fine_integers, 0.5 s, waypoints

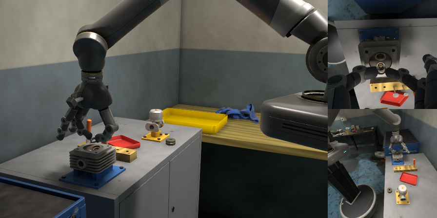R 571 368 112, 9 -5 -99, 95 31 7, 15, tips 0 -22 158, 30 99 175, 0 16 160, -30 106 172. Camera -292 917 436, 70 -68 -22, -69 -72 2
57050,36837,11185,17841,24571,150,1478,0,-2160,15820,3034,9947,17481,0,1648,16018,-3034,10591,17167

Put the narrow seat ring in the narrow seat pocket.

57229,36271,9635,17100,23618,-862,0,0,-1796,15619,3034,9924,17493,0,1075,15772,-3034,10838,17051
